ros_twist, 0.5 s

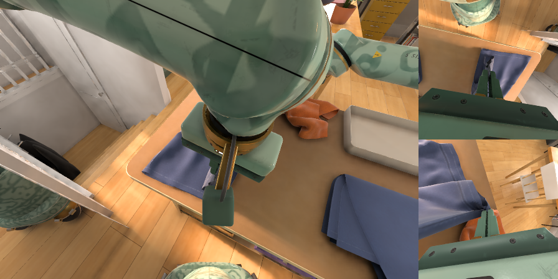R 675 -279 131, 64 -2 -77, 69 -44 58, 2. L 320 -17 201, 11 7 -99, 44 89 11, 4. Base. Head 0 53. Camera 186 0 462, 61 0 -80, 0 -100 0

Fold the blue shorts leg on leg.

right_twist: {linear: {x: -0.059, y: -0.111, z: -0.022}, angular: {x: -0.03, y: 0.33, z: -0.01}}
right_gripper: {position: 0.000}
left_twist: {linear: {x: -0.042, y: -0.107, z: -0.016}, angular: {x: -0.06, y: 0.08, z: 0.00}}
left_gripper: {position: 0.006}
cmd_vel: {linear: {x: 0.000, y: 0.000}, angular: {z: 0.000}}
head: {pan: 0.00, tilt: 0.00}
